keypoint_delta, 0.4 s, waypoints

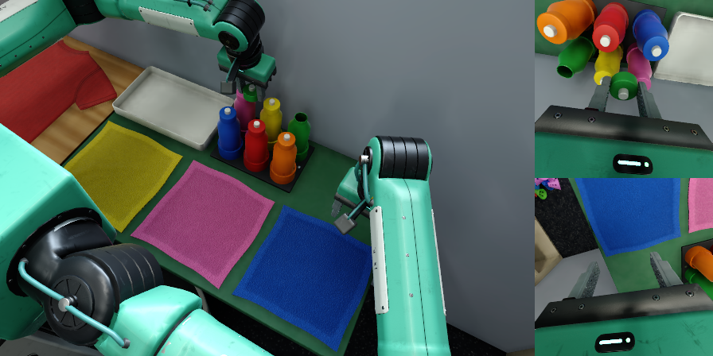R 190 630 286, -1 100 1, -83 -2 55, 77. L -14 624 603, 9 98 18, -88 0 47, 39. Base. Camera 841, 3 86 51, 100 -4 0

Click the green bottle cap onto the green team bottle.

R500500500 L617503479511499495493499505 B500500500
